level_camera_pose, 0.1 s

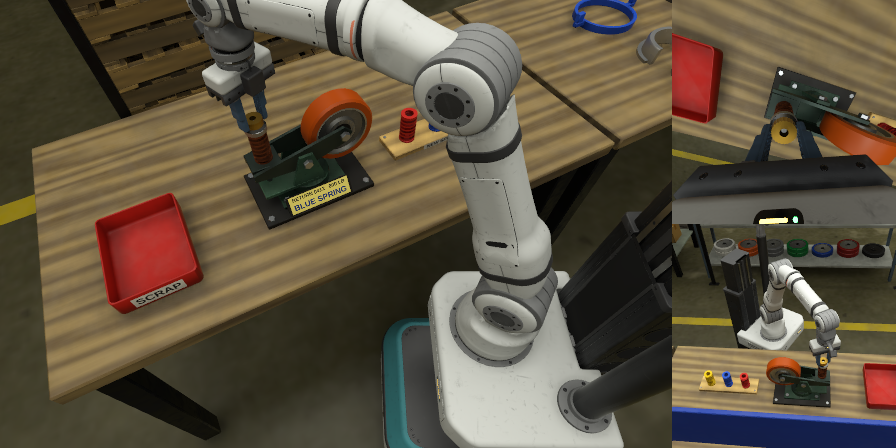R -183 511 601, 0 100 0, 67 0 74, 35. Base. Camera 741, -5 82 57, 100 6 0
R454628400500600500567500574035 B500500500

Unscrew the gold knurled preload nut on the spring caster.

R454628400501600500567499574045
